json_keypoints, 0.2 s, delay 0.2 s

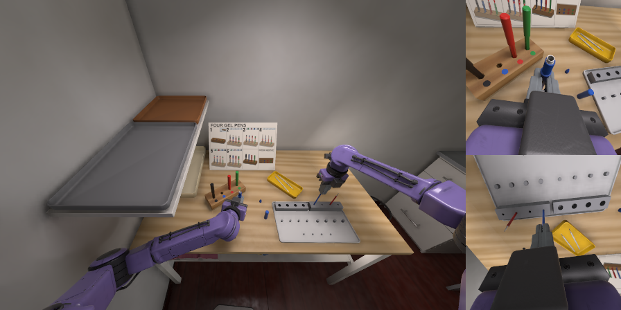R 588 -370 914, 0 0 -100, -15 99 0, 0. L 545 2 872, 84 -21 -50, -24 -97 0, 11. Base. Camera 135 5 1492, 76 5 -65, 7 -100 0
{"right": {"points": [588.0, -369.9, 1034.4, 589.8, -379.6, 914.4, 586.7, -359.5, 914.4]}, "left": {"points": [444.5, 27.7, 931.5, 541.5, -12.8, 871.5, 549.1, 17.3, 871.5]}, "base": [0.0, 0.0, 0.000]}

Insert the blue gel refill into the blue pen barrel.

{"right": {"points": [587.3, -366.6, 1140.6, 589.2, -376.2, 1020.6, 586.2, -356.5, 1020.6]}, "left": {"points": [444.0, 28.0, 932.1, 542.3, -7.2, 872.2, 547.3, 12.4, 872.2]}}
